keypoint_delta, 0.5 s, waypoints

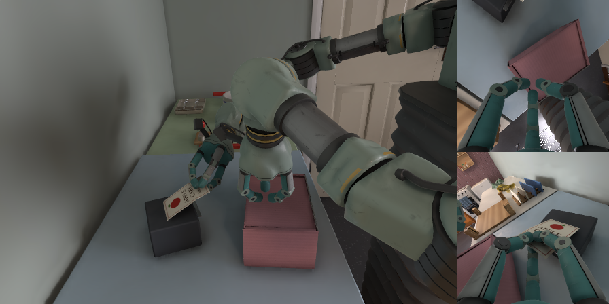R -82 382 611, -33 34 -88, -47 75 46, 0, tips 0 -7 147, 8 3 147, -8 4 147. L 54 332 491, 4 94 34, 10 -35 93, 12, tips 0 14 147, 12 -7 147, -12 -7 147. Base. Camera 509, -2 44 90, 100 5 0

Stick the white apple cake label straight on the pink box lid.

R570438494480507511486501509t500503498i496499497m506496496 L500500500499502495499499504t500500500i500500500m500500500 B500500500
